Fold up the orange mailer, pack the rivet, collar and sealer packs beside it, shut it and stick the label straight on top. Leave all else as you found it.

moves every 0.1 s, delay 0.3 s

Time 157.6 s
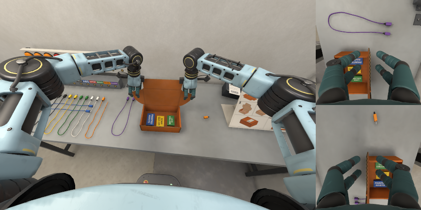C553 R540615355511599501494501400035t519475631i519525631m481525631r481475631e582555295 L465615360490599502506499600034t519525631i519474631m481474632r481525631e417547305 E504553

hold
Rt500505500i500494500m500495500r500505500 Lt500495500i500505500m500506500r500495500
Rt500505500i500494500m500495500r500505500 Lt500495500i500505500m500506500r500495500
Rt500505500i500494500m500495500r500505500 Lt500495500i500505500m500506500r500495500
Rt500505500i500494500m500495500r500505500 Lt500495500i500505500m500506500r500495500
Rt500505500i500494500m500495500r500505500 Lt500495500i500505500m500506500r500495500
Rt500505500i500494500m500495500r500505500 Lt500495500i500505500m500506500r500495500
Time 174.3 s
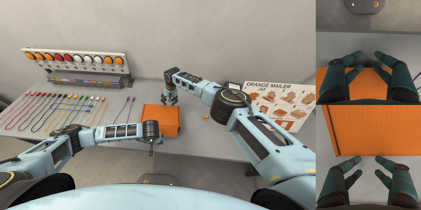C553 R515642364500600500400500508030t518477631i519523631m481523631r481477631e552568299 L491655304502599517400500508025t519521631i519479631m481480631r481520631e414599284 E504553

Rt501500500 L502470521m500498500
L502475524
L502483525r500501500
Ri500502500 L502490525
L502496523m500498500
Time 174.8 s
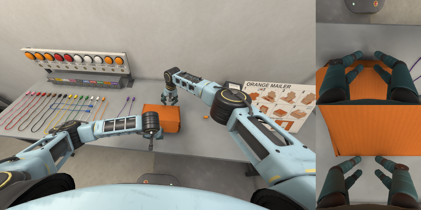C553 R515642364500600500400500508029t519477631i519523631m481523631r481477631e552568299 L491644309502599517400500508025t519521631i519479631m481480631r481521631e415596288 E504553

L502498520m500498500
Rt500499500 L501499513
hold
Ri500502501
hold
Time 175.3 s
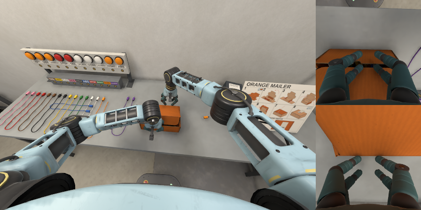C553 R515642364500600500400500508030t519477631i519523631m481523631r481477631e552568299 L492641318502599517400500508025t519521631i519479631m481479631r481521631e417594290 E504553

Lm500498501
Ri500503501 Lr500501500
R500494496t499500500
R500483493500501500500
R499474485
R498470475i500501500
